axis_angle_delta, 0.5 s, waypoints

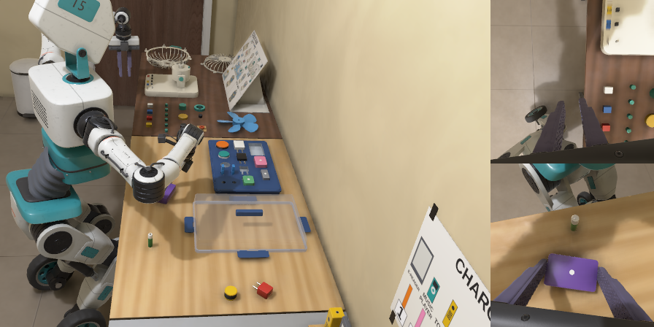R 246 -296 34, -24 28 -93, 75 66 0, 91. L 400 400 162, 1 0 -100, 95 -31 0, 26. Base. Camera -403 -1572 1091, 52 66 -55, 82 -56 10

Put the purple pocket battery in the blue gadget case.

right position: 3.4 0.5 6.5; rotation: 0.00 0.01 -1.00 15.6; gripper: 8.0
base: 0.0 0.0 0.0
